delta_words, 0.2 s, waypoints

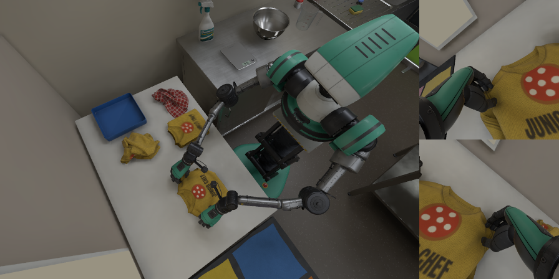R -90 1078 283, 4 100 -8, -80 -1 -60, 24, tips 15 26 124, 21 65 126, 4 65 125, -13 65 122, -28 66 109. L 36 1076 103, -6 100 6, 80 1 60, 25, tips 15 -25 125, 21 -64 126, 4 -66 125, -13 -65 122, -28 -67 109. Base. Camera 1916, 5 90 43, 100 -5 0

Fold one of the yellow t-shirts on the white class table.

R left 1 down 4 near 1 tipaway 0 close 10t500505500i500494500m500495500r500495500l500495500 L left 1 down 4 near 1 tipaway 0 close 12t500494500i500507500m500505500r500506500l501506500
